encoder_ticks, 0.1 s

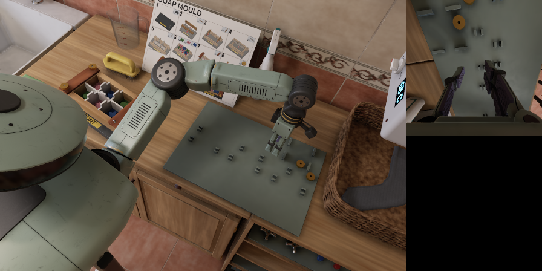R joints -9 113 86 81 67 98 17, 684 -314 96, -1 0 -100, -100 2 1, 42. Torso joints 603. Base. Camera 71 -371 911, 50 27 -82, 56 -82 7
1944,3332,3026,2970,2812,3159,2239,42,603,0,0,2048

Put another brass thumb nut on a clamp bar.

2061,3308,3070,2838,2850,3158,2293,42,603,0,0,2048
